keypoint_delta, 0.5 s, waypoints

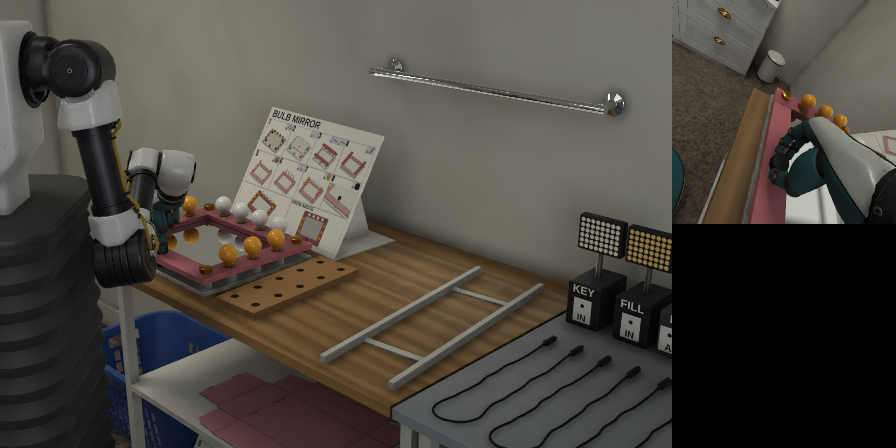R -391 717 1887, 0 100 0, -48 0 88, 23, tips 18 26 125, 24 63 126, 2 64 126, -10 43 56, -22 42 50. Base. Camera 779, 0 34 94, 100 1 0

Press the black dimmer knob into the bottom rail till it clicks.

R500498500510499482491500516t497493500i500512500m503511500r500498508l501496506 B500500500
